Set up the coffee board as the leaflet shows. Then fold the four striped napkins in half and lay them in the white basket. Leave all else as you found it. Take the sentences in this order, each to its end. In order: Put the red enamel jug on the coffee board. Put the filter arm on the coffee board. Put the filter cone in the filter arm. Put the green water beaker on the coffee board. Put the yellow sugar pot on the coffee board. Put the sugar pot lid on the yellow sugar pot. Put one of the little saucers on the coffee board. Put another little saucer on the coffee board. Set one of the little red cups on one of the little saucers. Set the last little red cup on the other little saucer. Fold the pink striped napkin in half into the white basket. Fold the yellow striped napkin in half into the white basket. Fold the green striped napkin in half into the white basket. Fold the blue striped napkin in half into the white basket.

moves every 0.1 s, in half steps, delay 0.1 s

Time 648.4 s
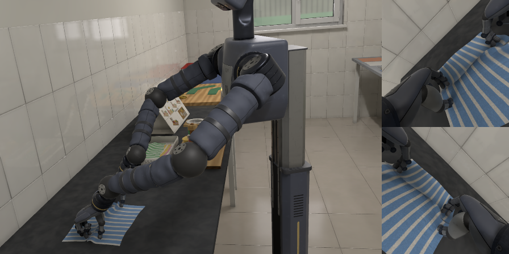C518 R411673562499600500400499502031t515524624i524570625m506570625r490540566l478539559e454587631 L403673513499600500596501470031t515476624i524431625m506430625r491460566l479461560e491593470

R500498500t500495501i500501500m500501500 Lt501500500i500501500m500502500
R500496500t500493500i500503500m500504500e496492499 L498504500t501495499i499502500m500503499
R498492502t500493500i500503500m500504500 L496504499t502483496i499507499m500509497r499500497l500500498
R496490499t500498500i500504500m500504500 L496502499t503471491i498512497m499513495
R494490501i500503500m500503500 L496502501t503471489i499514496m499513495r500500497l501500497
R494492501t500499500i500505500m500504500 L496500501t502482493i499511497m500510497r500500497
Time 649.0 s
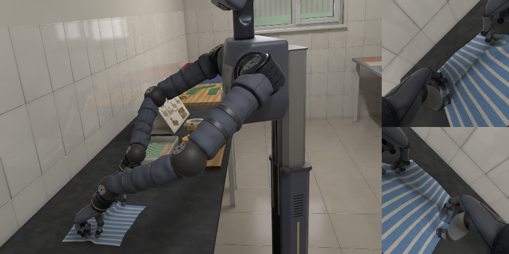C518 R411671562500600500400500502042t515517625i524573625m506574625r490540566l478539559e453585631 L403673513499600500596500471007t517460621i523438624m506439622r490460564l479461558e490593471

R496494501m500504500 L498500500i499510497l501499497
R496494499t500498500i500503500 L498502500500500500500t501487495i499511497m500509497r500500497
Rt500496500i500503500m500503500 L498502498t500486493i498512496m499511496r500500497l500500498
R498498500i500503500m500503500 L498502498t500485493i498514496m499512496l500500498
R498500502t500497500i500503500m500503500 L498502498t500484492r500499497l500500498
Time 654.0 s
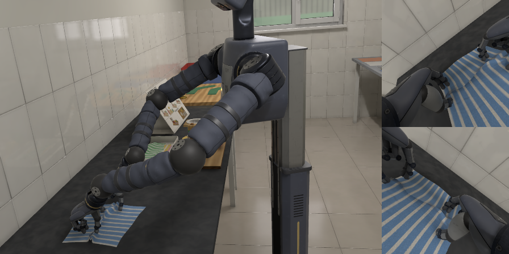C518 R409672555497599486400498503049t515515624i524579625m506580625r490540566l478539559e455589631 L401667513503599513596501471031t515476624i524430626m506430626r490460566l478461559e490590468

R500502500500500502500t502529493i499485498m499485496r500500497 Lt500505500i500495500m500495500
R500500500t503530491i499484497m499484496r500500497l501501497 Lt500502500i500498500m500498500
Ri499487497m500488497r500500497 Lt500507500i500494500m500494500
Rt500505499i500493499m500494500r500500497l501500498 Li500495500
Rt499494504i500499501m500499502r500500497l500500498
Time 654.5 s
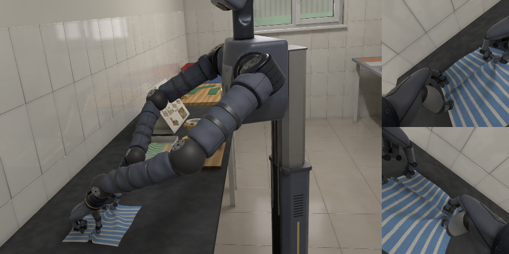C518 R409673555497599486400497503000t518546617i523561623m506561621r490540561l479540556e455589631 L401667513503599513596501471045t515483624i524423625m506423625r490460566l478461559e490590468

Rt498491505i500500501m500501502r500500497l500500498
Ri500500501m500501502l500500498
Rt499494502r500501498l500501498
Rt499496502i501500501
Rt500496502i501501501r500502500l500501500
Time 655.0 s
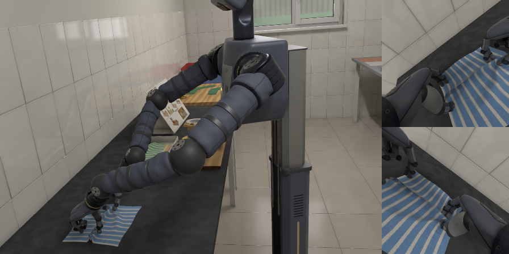C518 R409673555497599486400497503009t516537622i523561624m506561624r490541558l479541553e455589631 L401667513503599513596501471048t515485624i524422625m506422625r490460566l478461559e490590468

Rt500496502m500501501r500501502l500500502
Rt500498501r500500503l501499503 L502498500500500498500
Rr500499503
Rr500499503l500499502
Rt500499500l500499502
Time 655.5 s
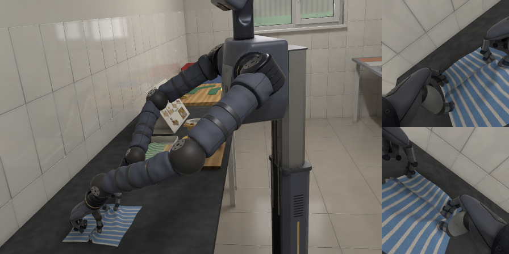C518 R409672555497599486400497503014t515533624i524562625m506562625r490541562l479540556e455589631 L402667513504599513596500471048t515485624i524422625m506422625r490460566l478461559e490590468

Rr500500502
Rl500500501
Rr500500501l500500501
Rr500500501
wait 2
R502500500500500502500t500501500i500499500m500499500
R502498500501500504500t500507498i499496499m500497499
R504498501501500506500t502517494i499492497m500492497r499500498l501501498
Rt503526489i498488495m500488494r499500497
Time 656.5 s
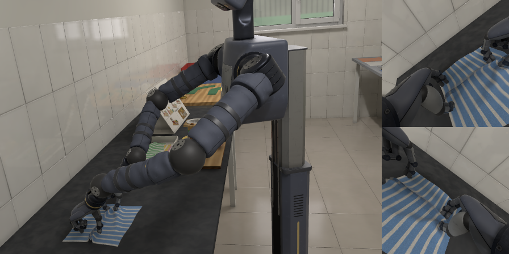C518 R409672555495599486400495503012t515534624i523560625m506561624r491541564l478539558e455589631 L402667513504599513596500471048t515485624i524422625m506422625r490460566l478461559e490590468

R502500498500500502500i498490497r500500497l501501498 L500500500
Rt502518492m499491496r500500497l500500498e497496495
Rt502520490i498488496m499490496l500500498
Rt503522490i499487495m499489496r500501497l500500498
Rl500501498
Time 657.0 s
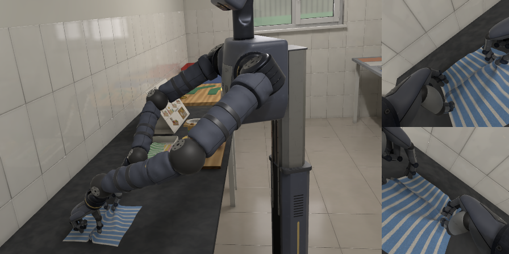C518 R409672555493599486400493503000t516542621i522557624m506556623r490541560l479540555e455589631 L402667513504599513596500471048t515485624i524422625m506422625r490460566l478461559e490590468

Rt503523489i498487495m499488495r500501497l500501498
Rt503524488i497486494l500501498
Rm500487494r500501498
R502500502t503524488
Ri498485494r500501499
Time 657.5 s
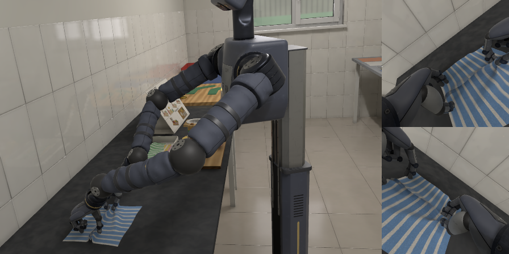C518 R409672555493599486400493503000t516542622i523557624m506556624r490542556l478541551e455589631 L402667513504599513596500471048t515485624i524422625m506422625r490460566l478461559e490590468

hold
hold
R500500498t502525488
R500498498
R500492500m499487493
R500486500
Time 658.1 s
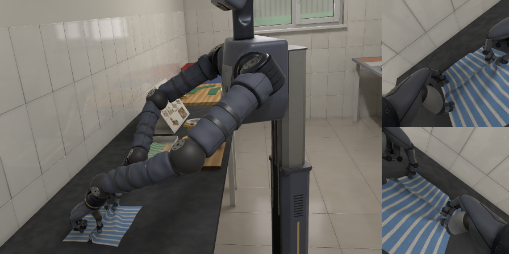C518 R409672555493599486400493503000t517542622i524557625m506556624r490543556l478542551e455589631 L402667513504599513596500471048t515485624i524422625m506422625r490460566l478461559e490590468

R500484500t502526487
R500482498m498486493
R498478500
R498478500
R500478498i496484494
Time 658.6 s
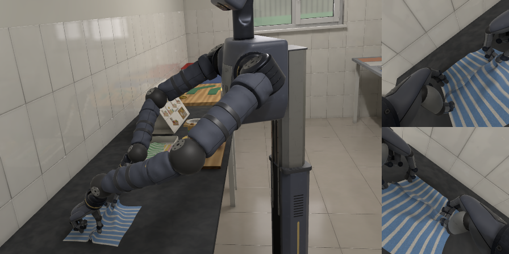C518 R409668555493599486400493503000t517542622i524557625m507556624r490543556l478542551e454587633 L402667513504599513596500471048t515485624i524422625m506422625r490460566l478461559e490590468

R500480498
R500480498e494486501
R500484498e494488499
Re496494499
Ri498484493
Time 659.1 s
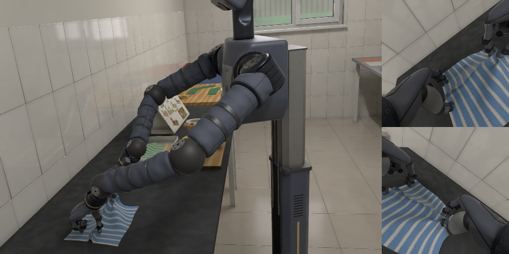C518 R409662554493599486400493503000t516541623i522556625m506555624r490543556l478542551e453584633 L402667513504599513596500471048t515485624i524422625m506422625r490460566l478461559e490590468

hold
Rt503527487
hold
Rm499486493
R500494500
R500488498
R498482498t502528486
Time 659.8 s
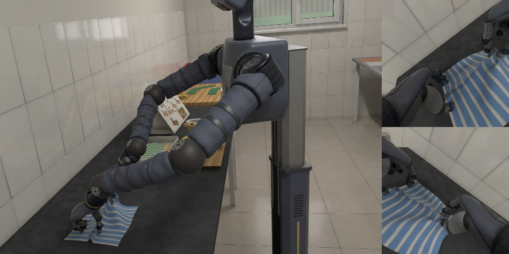C518 R409662555493599486400493503000t517541623i524556625m509556625r490543556l478542551e453584633 L402667513504599513596500471048t515485624i524422625m506422625r490460566l478461559e490590468

R499478496
R499476496
R500478498i497483493
R500486498
hold
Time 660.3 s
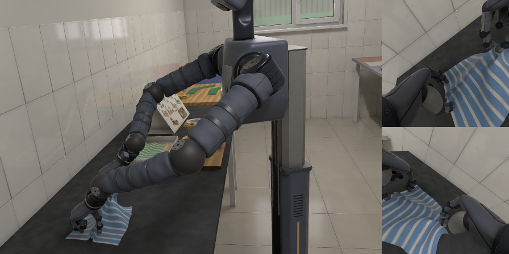C518 R409657554493599486400493503000t518541623i525556625m509556625r490543556l478542551e452582634 L402667513504599513596500471048t515485624i524422625m506422625r490460566l478461559e490590468

Ri494484493m496485492
hold
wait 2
L500504508502500502500
L502508517503500503500
L503512521506500501500
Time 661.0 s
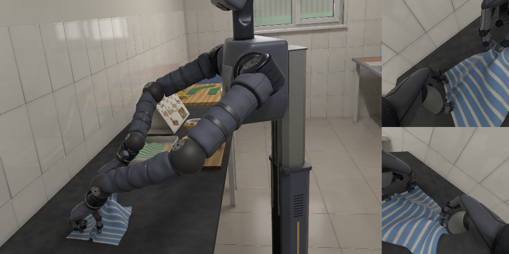C518 R409656553493599486400493503000t518541623i525556626m510555625r490543556l478542551e452581634 L401668514503599514596501471048t515485624i524422625m506422625r490460566l478461559e490590469

L502512519506500501500
L501516513
L503518507
L502514502
L500510500t500498500
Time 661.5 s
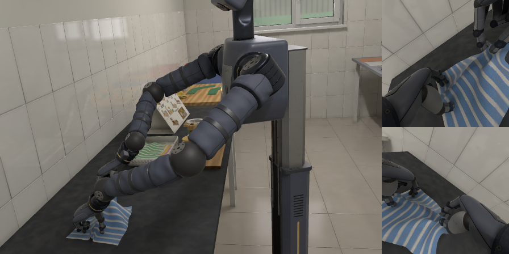C518 R409656553493599486400493503000t518541623i525556626m510555625r490543556l478542551e452581634 L402671518503598517596503471048t515485624i524422625m506422625r490460566l478461559e490593471

Lt500493500i500503500m500502500
Lt500496500m500503500
Lt500499500i500502500m500502500
Lt501488498i499506499m500506499r500500499l500500499
Lt502476494i499512498m500512497r500500497l501500497
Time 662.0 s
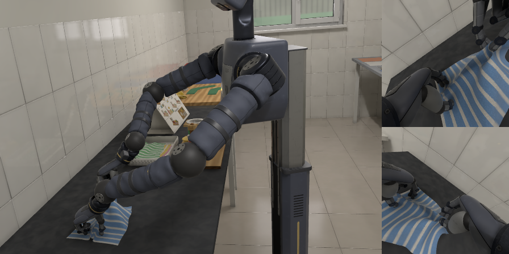C518 R409656553493599486400493503000t518541623i525556626m510555625r490543556l478542551e452581634 L402673518503598517596503471041t515481624i524424625m506424625r490460566l478461559e490594472

Lt503468489i499516496m500516495
L502500500502498502500t502476491i499514497m500514496r500500497l501499497
Li499510497m500509497r500500497
L502500498t500492498i499508498m500507499r500500497l500500498
L502498498t501491497i499509498m500507498r500500497l500500498
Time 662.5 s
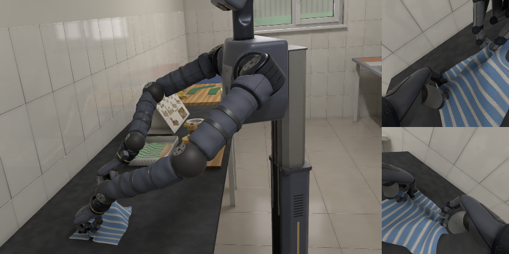C518 R409656553493599486400493503000t518541623i525556626m510555625r490543556l478542551e452581634 L402673518501598518596504472000t517453617i523439623m506440621r490460562l479460555e491594471

L502500500500500502500i499510498m499508498l500500498
L502500500t501489496i499512497m499509497r500499497l500499498
L502500500502500502500t501487495i499513496m499510496l500499498
L502498500502500502500t501486494i498513496m500511496
L502498500502500502500t501485493i498514495m500512495r499499499l500499499
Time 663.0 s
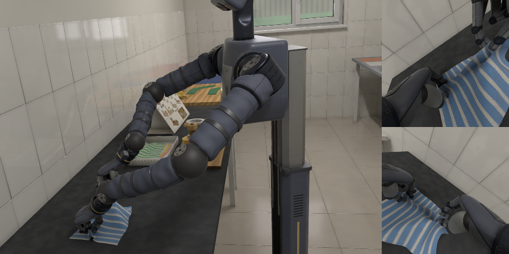C518 R409656553493599486400493503000t518541623i525556626m510555625r490543556l478542551e452581634 L402673518500598518596505472000t517452619i523440624m505441623r490459557l479459552e491594471

Lt501484493i498515495
Lr500499499
Lt501483492i498515494m499512494r500498499
Lt501482491i497516494m499513494
hold
Li498517494
Lm500513493
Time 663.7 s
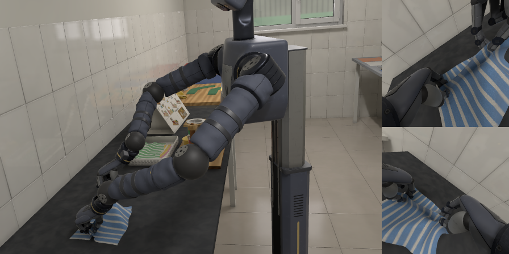C518 R409656553493599486400493503000t518541623i525556626m510555625r490543556l478542551e452581634 L403672518499598519596506472000t517453620i523440626m506443624r490457556l478458551e492594470

Lt502481490i498517493
Lm499514493
hold
Lt501480490
L500498500
R500502502 L500496500
R502506502 L500492498i496517493
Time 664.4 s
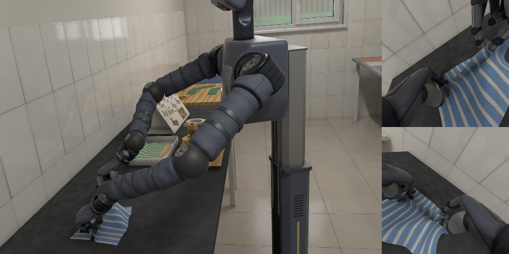C518 R409656553493599486400493503000t518541623i525556626m510555625r490543556l478542551e452581634 L403672518499598519596506472000t518453620i524441626m507443625r490457556l478458551e492594470

R502510502 L500486498
R502512502 L500482498
R502514502 L500480498i498518493
R502516502 L503480497
R500516502e501502496 L501480496
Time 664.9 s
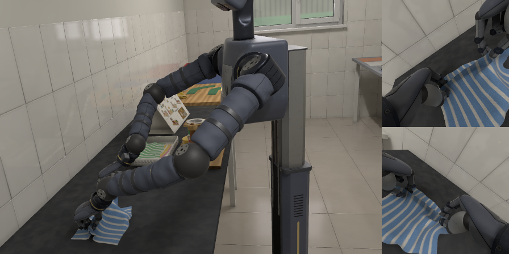C518 R409659554493599486400493503000t518541623i525556626m510555625r490543556l478542551e452583634 L403668517499598519596506472000t518453620i523441626m507443625r490457556l478458551e492593468

R500514502 L501482496
R500510500 L500484498
R502508500 L500488500
L500492500
R500502502
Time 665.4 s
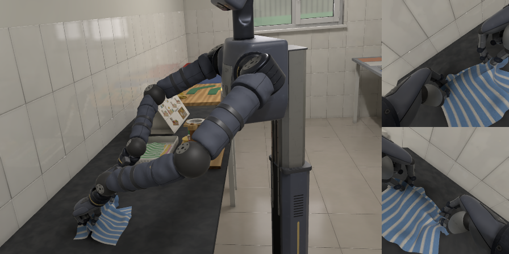C518 R409662554493599486400493503000t518541623i525556626m510555625r490543556l478542551e453584633 L403664517499598519596506472000t518453620i524441626m507443625r490457556l478458551e493591466

hold
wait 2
R500502500t500521491i496488495m496489494r500499502l500500501
Rt498504498i498498498m497498498r500498506l501497503
R502502500t498494501i499503500m498503500r500497506l501498507
R502502500t498487501i500508500m499509500r500499507
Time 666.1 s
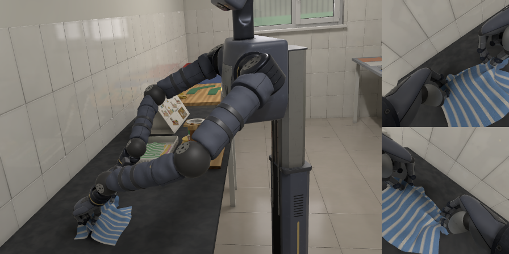C518 R409663555493599486400493503000t517541623i523557625m507556625r490541560l479540554e453584633 L403664517499598519596506472000t518453620i524441626m507443625r490457556l478458551e493591466

R500502500t498489502i500506501m499507501l500500504
R500502500t499489501i500508500m500509501r500501503
R500502500t500496500i500503500m500503500l500500501
R500502500t500495500i500506500m500506500
R500502500
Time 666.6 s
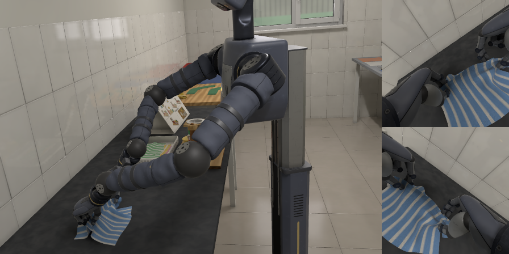C518 R409663555493599486400493503024t515527624i523566625m506566625r490541566l479539559e453585633 L403664517499598519596506472000t518453620i524441626m507443625r490457556l478458551e493591466

Rm500503500
hold
hold
R502506502t501497500i500502500m500502500
R503512505
R503514507
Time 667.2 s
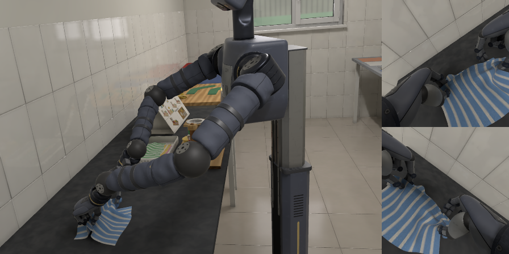C518 R409664555493599486400493503033t515523625i523571626m506571625r490541566l479539559e453585633 L403664517499598519596506472000t518453620i524441626m507443625r490457556l478458551e493591466

R503512507t500501500i500499500m500499500
R503512507
R503512505
hold
hold
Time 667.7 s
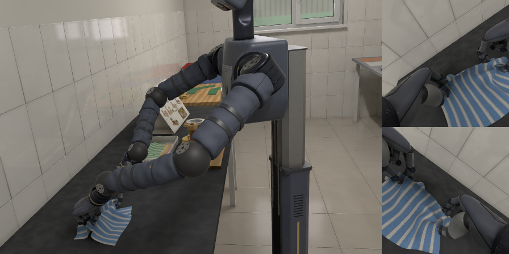C518 R410668556493599486400493503032t515523625i523570626m506570625r490541566l479539559e454587634 L403664517499598519596506472000t518453620i524441626m507443625r490457556l478458551e493591466

hold
Rt500504499i500498499m500498499
R500500502t501511498i500494499m500495499r500500498l500500499
Rt501517496i499491498m500492498r500500497l501500497
Rt501517495i499491498m500492498
Rt501514495i499492498m500492497r500500497l501501497
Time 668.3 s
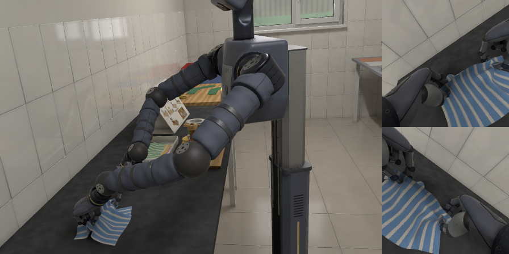C518 R410668557493599486400493503012t516537622i523563624m506564624r490541563l479539557e454587634 L403664517499598519596506472000t518453620i524441626m507443625r490457556l478458551e493591466

Rt501509497i500494499r500500497
Rt501508498i500494499m499495499l500500498
Rt501512496i499492498m499493499r499500497l500500498
Rt501514494i498490497m499491497l500500498
Rt502516493i498488496m500490496r500501497l500501498
Rt502517492m500490496l500501498
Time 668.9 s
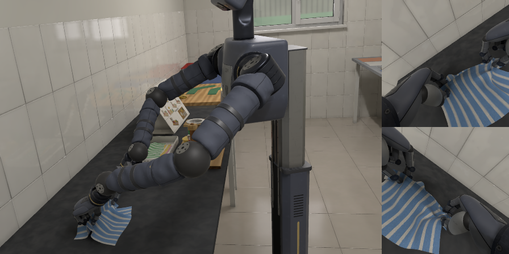C518 R410668557493599486400493503000t516545620i522558624m505558623r490541559l479540553e454587634 L403664517499598519596506472000t518453620i524441626m507443625r490457556l478458551e493591466

Rt502518491i499487495m500489495
Rt502519491i498486495r499501499l500501499
Rm499488495
Rt502520490i498486495r500501499
Rt502521489i498485494r500501499
Rm500488494
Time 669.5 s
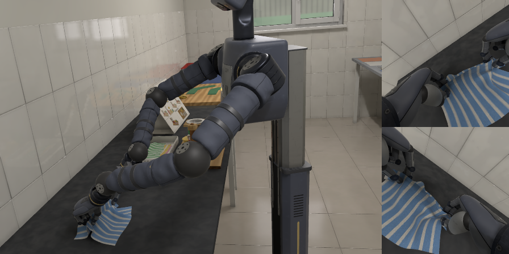C518 R410668557493599486400493503000t517544621i523557625m505556624r490542556l478542551e454587634 L403664517499598519596506472000t518453620i524441626m507443625r490457556l478458551e493591466

Rt502522489
Ri498485494
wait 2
Rt502523489i497485494m499488494
hold
R500496500 L500498500
R500490500t502523488i496484493m500487493 L500496500
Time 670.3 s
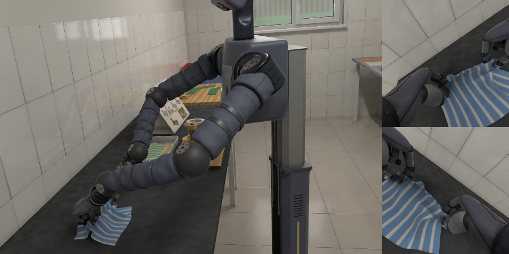C518 R410668557493599486400493503000t517545622i524557625m505555624r490543556l478542551e454587634 L403664517499598519596506472000t518453620i524441626m507443625r490457556l478458551e493591466

R500482500 L500490498
R500476500500498498500m501487493e491480504 L502486498498500498500
R500468500 L502482500
R498464502499498496500 L502480500498500498500
R500466502 L500476500
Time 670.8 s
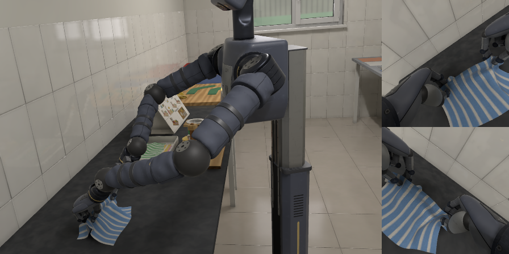C518 R410662556494599486400494502000t517545622i522557625m506555624r490543556l478542551e453584635 L403661516500598518596505472000t518453620i524441626m507443625r490457556l478458551e493590465

R498464500500498498500 L500472500500502498500
R500464498500498498500 L502470500499502496500
R500464500 L502470500
R502466502501500496500e492476506 L502468500498502498500
R504466501e491474504 L502468500
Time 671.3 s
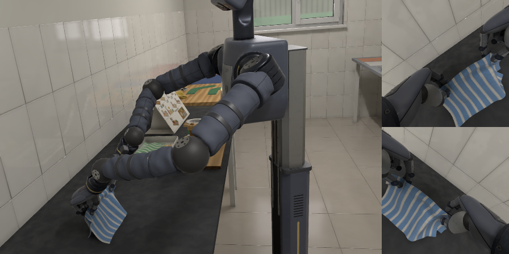C518 R410652557497599486400497501000t517545622i522557625m506555624r490543556l478542551e451579638 L403654516503598517596503471000t518453620i524441626m507443625r490457556l478458551e492586463

R502464500 L502466502e496478489
R504466501502498498500 L504466501498502498500
R503464503 L504464501
R505464503503498497500 L505466503498502500500
R503462503 L503466503496502499500
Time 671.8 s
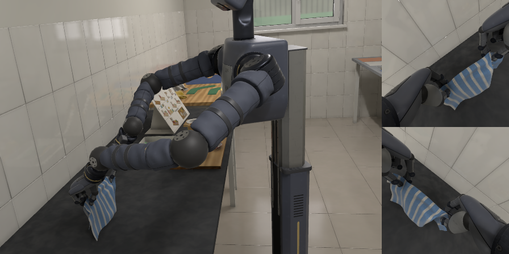C518 R411643557499599487400499500000t517545622i522557625m506555624r490543556l478542551e450573640 L404645517504599516595501469000t518453620i524441626m507443625r490457556l478458551e492581460

R503464503 L505466503
R505468503502498498500 L503468503498502500500
R503472503 L503474503498502500500
R504480501 L504480501498502500500
R502488502 L502486500
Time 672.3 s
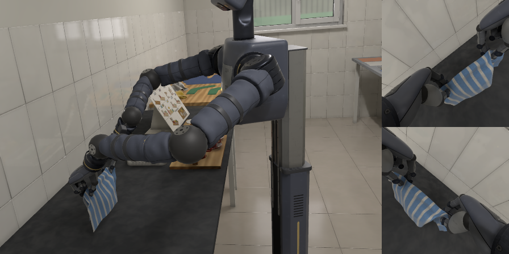C518 R412635558500599489400500499000t517545622i522557625m506555624r490543556l478542551e449568642 L405637517505599513595500468000t518453620i524441626m507443625r490457556l478458551e492578458

hold
hold
hold
hold
hold
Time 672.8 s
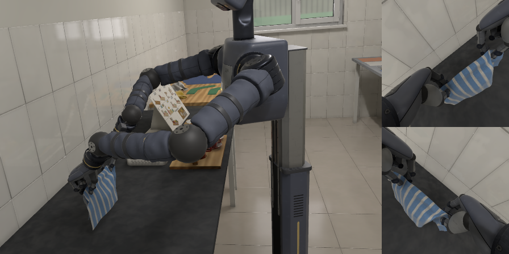C518 R412634558500599489400500499000t517545622i522557625m506555624r490543556l478542551e449568642 L405635517505599513594500467000t518453620i524441626m507443625r490457556l478458551e492577458

hold
hold
hold
hold
hold
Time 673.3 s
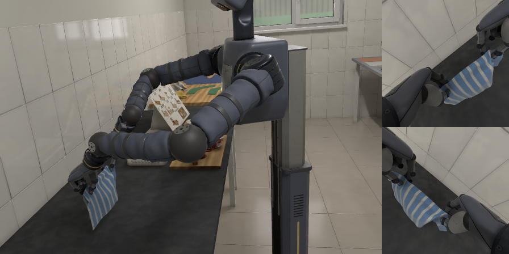C518 R412634558500599489400500499000t517545622i522557625m506555624r490543556l478542551e449568642 L405635517505599513594500467000t518453620i524441626m507443625r490457556l478458551e492577458

hold
hold
hold
hold
L503496503
R501500504502498500500 L507492504
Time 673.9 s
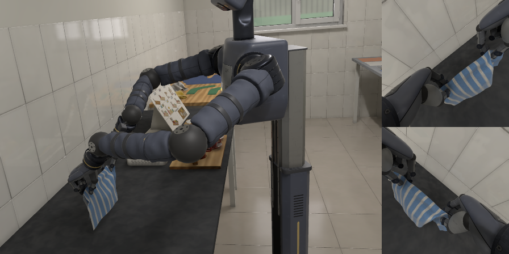C518 R412634558500599489400500499000t517545622i522557625m506555624r490543556l478542551e449568642 L405635517505599513594500467000t518453620i524441626m507443625r490457556l478458551e492577458

R504500509502496500500 L511486507500498500500
R508500512502494500500e501490513 L514482509500496500500
R509500514502492500500 L519480515500496500500
R509500516502490500500 L523478515500494500500
R509498516504488501500 L525478518500494500500
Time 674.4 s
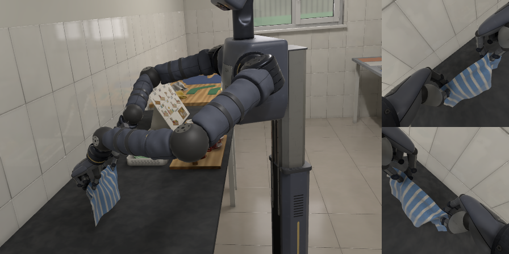C518 R413634560500600491400500494000t517545622i522557625m506555624r490543556l478542551e449566644 L408632519504599513595500469000t518453620i524441626m507443625r490457556l478458551e493576456

R509496516506488501500 L527480518500492500500
R511496517506488499500 L527484518500492500500
R511494517506490499500 L527486518500492498500
R511492517506488501500 L529488519500490498500
R512492519508488502500 L531490519500490500500
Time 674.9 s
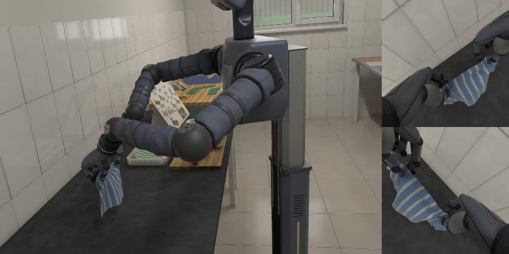C518 R416633565501600496401500484000t517545622i522557625m506555624r490543556l478542551e450564649 L415627524503599514597500476000t518453620i524441626m507443625r490457556l478458551e494575454

R512492519510488502500 L530490521500490500500e500498498
R512492519510488502500 L530490521500488500500
R513492517510486502500 L530490521500488500500m498514493
R513494517510486502500 L532492522500488498500
R513494517510488502500 L530492521500488498500
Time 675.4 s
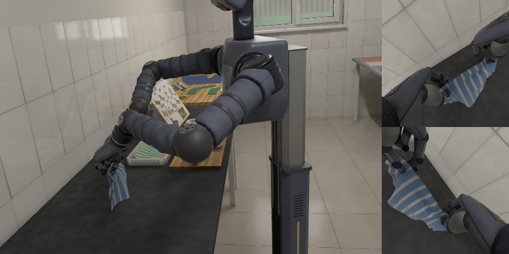C518 R419631570499600504404500472000t516545622i522557625m506555624r490543556l478542551e451561653 L423624529502599514599500487000t518453620i524441626m507443625r490457556l478458551e495576454

R512494519508488502500 L530494523500488500500t501479489
R512494519506486501500e506484518 L530496523500488500500
R512496519505486503500e506484518 L530496523500488500500
R512494519505488503500 L530496523498488500500m499514492
R513496517506488501500 L530498523498488500500
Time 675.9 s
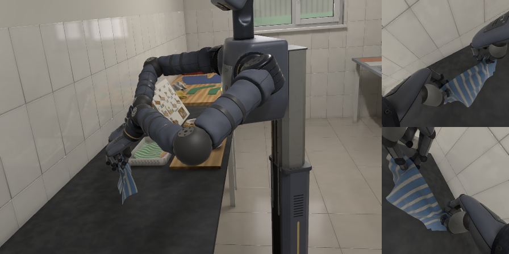C518 R422630576495599511408500460000t516545622i522557625m506555624r490543556l478542551e453557659 L432623536500599514600500499000t518453621i524441626m507443625r490457556l478458551e493579457

R513496517506488501500 L529498525500488500500
R512496519506488501500 L527498525500488498500
R511496517503490503500 L524498520500490500500e488504516
R507498514502492502500 L520500519500490500500
R506500510502492500500 L515500514
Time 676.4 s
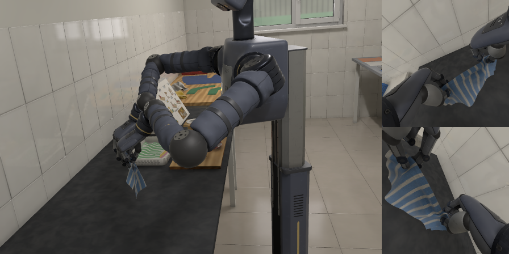C518 R425628580492599514413500451000t516545622i522557625m506555624r490543556l478542551e455555663 L439622542498599514600500510000t519453621i524441626m508444625r490457556l478458551e491581461

R503500507 L510500508500496498500
R502498502 L505500503
hold
hold
hold
